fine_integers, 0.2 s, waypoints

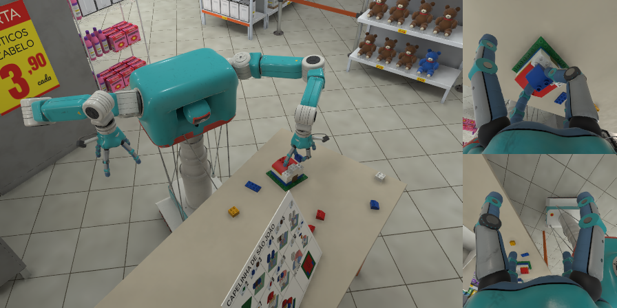R 327 -393 326, 0 0 -100, -70 71 0, 126, tips 0 -73 123, 72 0 123, 0 72 123, -72 0 123. L 505 261 122, 0 1 -100, 100 6 0, 25, tips 0 18 122, 78 0 120, 0 -20 123, -79 0 120. Base. Camera 1239 -481 1137, -62 36 -70, 52 85 -3
32739,-39300,32599,11946,-29056,-74,12610,0,-7257,12321,7240,0,12327,0,7240,12327,-7239,0,12327,50465,26081,12241,-21559,-22802,-146,2478,0,1826,12229,7833,0,12033,0,-1991,12291,-7901,0,12019,0,0,0

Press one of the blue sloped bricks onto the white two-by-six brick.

32730,-39281,32607,11946,-29055,-80,12610,0,-7253,12323,7235,0,12329,0,7235,12329,-7235,0,12329,50744,25979,11599,-21380,-23026,-213,978,0,-646,10531,7534,0,12143,0,1671,9547,-7599,0,12215,7,-1,5
